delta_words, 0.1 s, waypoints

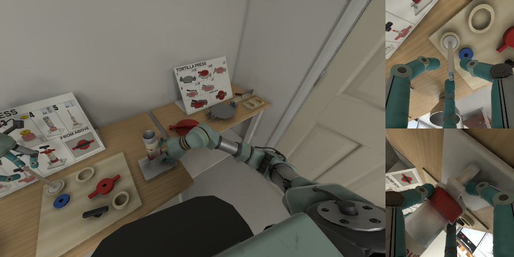R -153 523 367, -78 62 5, 25 39 -89, 61, tips 0 -35 146, 31 18 147, -37 25 148. L -555 411 238, 1 100 -1, 89 0 45, 36, tips 0 26 146, 22 -13 145, -22 -13 145. Base. Camera 575, 0 69 72, 100 0 0

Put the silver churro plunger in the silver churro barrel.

R right 2 down 2 near 1 cw 1 close 14t500518494i499501500m517486496 L right 1 down 1 tipaway 1 open 4t500501501i502499501m498499501 B500500500
